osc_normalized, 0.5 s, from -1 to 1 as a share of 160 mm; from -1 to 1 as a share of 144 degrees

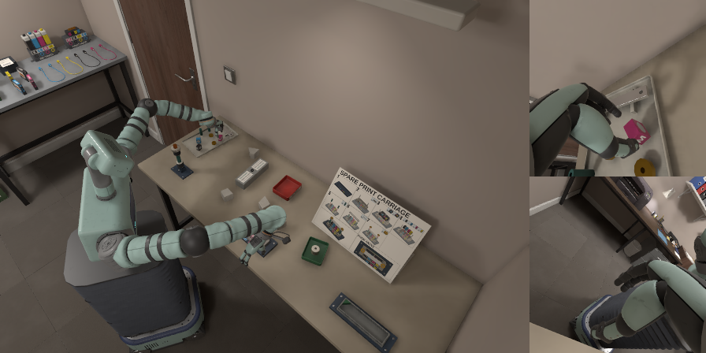R 522 -308 181, 0 0 -100, -96 -30 0, 63, tips 13 2 105, 18 77 106, 3 77 105. L 548 571 60, 0 0 -100, -59 -81 0, 24, tips 12 -14 104, 12 -65 105, 5 -36 62. Base. Camera 404 -911 1314, 18 65 -74, 96 -28 -1

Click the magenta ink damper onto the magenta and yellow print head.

[0.000, 0.000, 0.000, 0.000, 0.000, 0.000, -0.56, 0.000, 0.000, 0.000, 0.000, 0.000, 0.000, 0.000, 0.000, 0.000, -0.003, -0.006, -0.040, 0.000, 0.000, 0.000, 0.40, 0.000, 0.000, 0.000, 0.000, 0.000, 0.000, 0.000, 0.000, 0.000, 0.000, 0.000, 0.000]
